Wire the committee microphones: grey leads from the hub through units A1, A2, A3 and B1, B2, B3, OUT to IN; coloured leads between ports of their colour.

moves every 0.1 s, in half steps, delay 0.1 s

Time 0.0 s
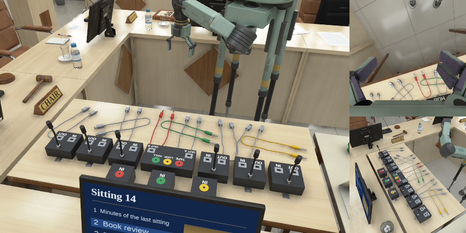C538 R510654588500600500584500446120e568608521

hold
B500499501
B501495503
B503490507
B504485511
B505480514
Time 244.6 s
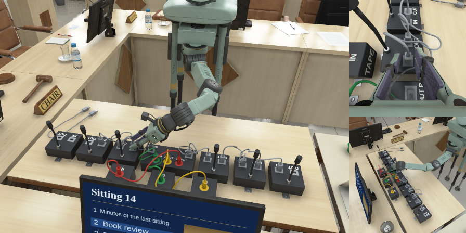C538 R466690456428568514519500598032e544675528

R526472496498500498500
R536452499497498494500
R537444509499494490500
R509454531499484486500
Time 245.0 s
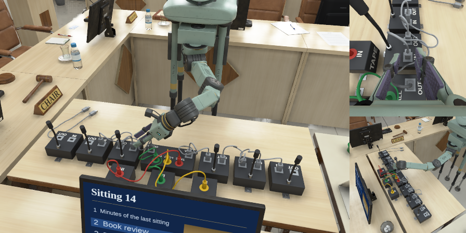C538 R472683456429570512518501598032e546669529

R477472554498476482500
R456484570498472482500
R450488575500472482500
R448490575502470482500
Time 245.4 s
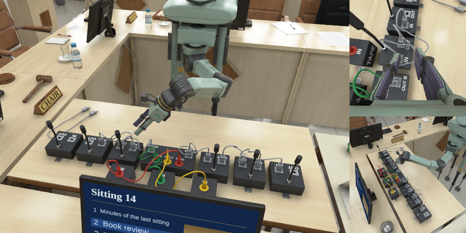C538 R466677468438578499499501600032e558665532

R446488575502470482500
R443488577504470482500
R442488575506470481500
R442492573506470481500
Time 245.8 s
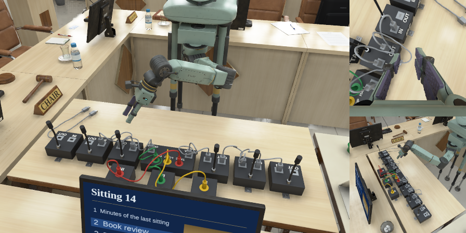C538 R454674485451586488477501597032e556653534

R442492571506470481500
R440492570508470481500e427468496
R438492568509470483500e415490489
R434496566511470483500e403496491
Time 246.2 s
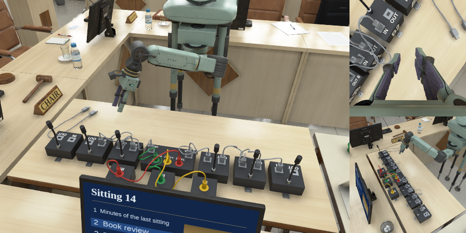C538 R442672500467593483456501590032e541646534

R431496562511470483500e400482503
R427496561511470485500
R427498559513470485500
R427498557513470485500
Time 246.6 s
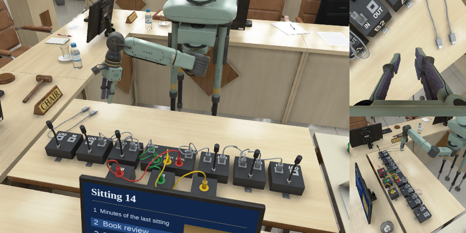C538 R427672513482597485437500578032e519641536

R423500557513470487500
R430500550513474489500
R438500544513476491500
R449500535509480493500
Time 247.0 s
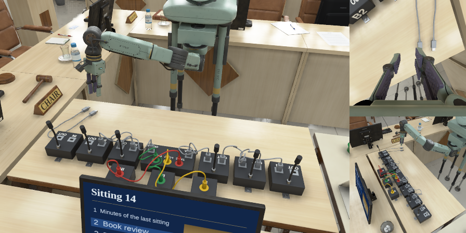C538 R410672526495600494421500561032e497640544

R462500527506486495500
R481500514504492498500
hold
hold
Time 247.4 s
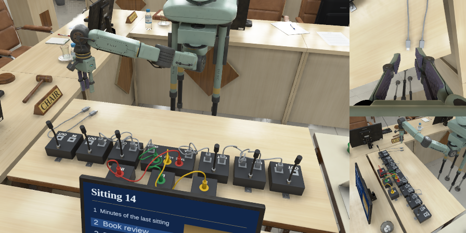C538 R405671529498600497417500555032e489640547

hold
R496518496504502498500
R493538493509502493500
R491560489515502489500
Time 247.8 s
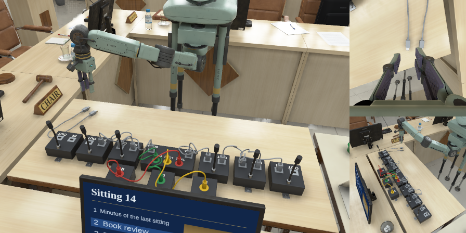C538 R404674529500600499417500556032e487643547

R491570487517502488500
R491580487519502486500
R491584489519502486500
R493578493515502489500
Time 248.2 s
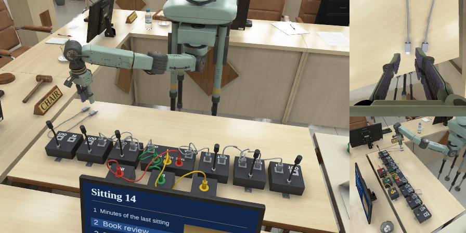C538 R402689526509599513418500557032e477653550

R496568496509500493500
R500548498504500498500
R500534498502500500468
R500520500
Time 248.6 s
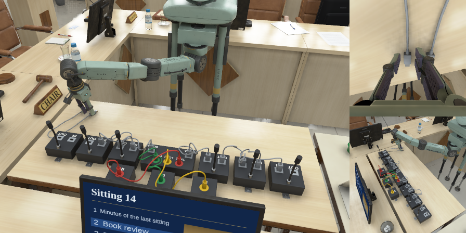C538 R402703525514597519418500558032e475660549

R500510502
hold
R502504498500500498500
hold
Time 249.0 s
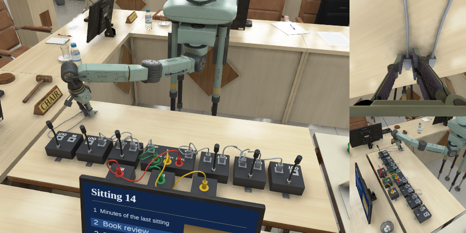C538 R401704526513597520418499558018e475660549

hold
hold
hold
R502486498494498503500
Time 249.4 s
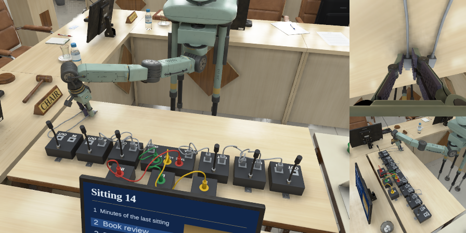C538 R401704526513597520418500558017e475660549

R502468498489496507500
R500444498481496514500
R499432494475494516500
R505436486474492518500
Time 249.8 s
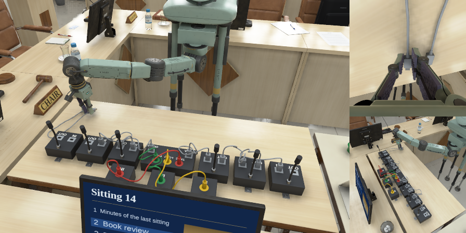C538 R402696525506599509417500555017e483652545

R510452475472490519500
R513466463472490519500
R516474454470490519500
R520480452469490517500e561486481
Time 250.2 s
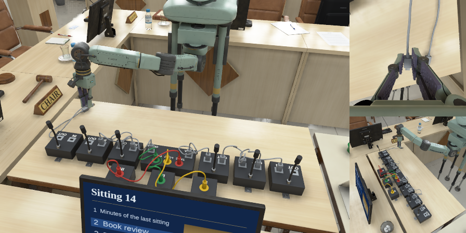C538 R404686519493599488413500549017e497645541

R520482452469488517500e554502477
R518484450467488517500e548508478
R517484448467488515500e544514480
R518486450469490513500e539508487
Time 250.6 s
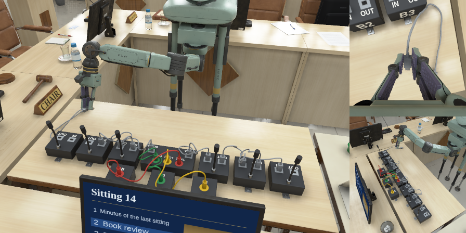C538 R408682508483591463409500542017e507646537

R518488450467490513500e539502490
R520490450467488513500e533514487
R519492448465488513500e529520485
R517494448467488511500
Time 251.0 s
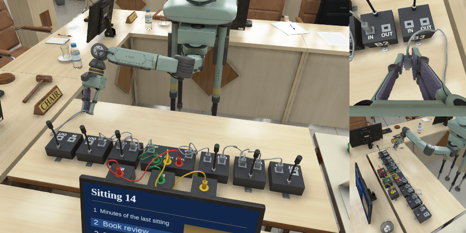C538 R412680497479578441406500534017e515649534

R518494448465488511500
R518494448465490511500
R517496448467490509500
R516498448466488507500
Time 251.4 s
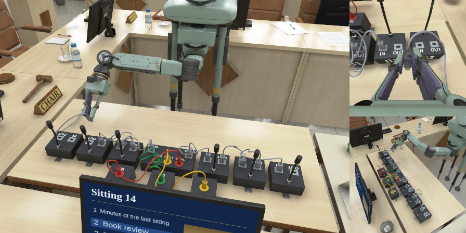C538 R416678486479558422403500526017e519649533

R513504447466490507500
R507516447470494507500
R503526447472496506500
R496530456478498506500e490514497
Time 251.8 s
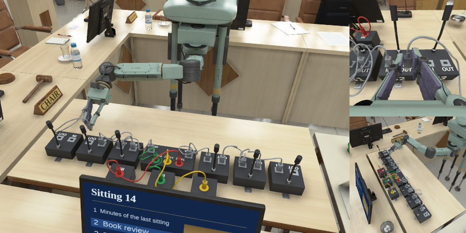C538 R418680474482538409402500520017e519652532

R495528468486498503500e488508499
R498516482
R500508496498500500500
hold
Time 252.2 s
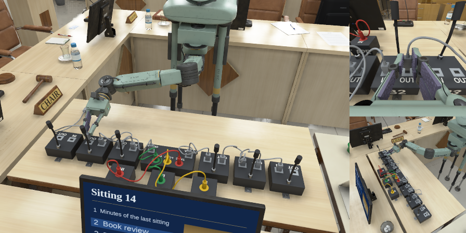C538 R417685468482529406402500519017e518654532

hold
hold
R500498500
hold
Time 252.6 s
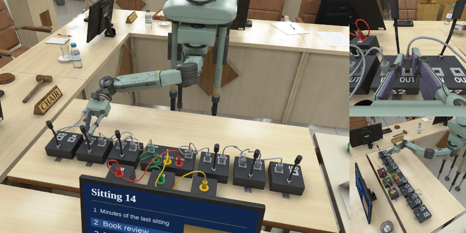C538 R417685469482529406402500519017e518654532

hold
hold
hold
hold
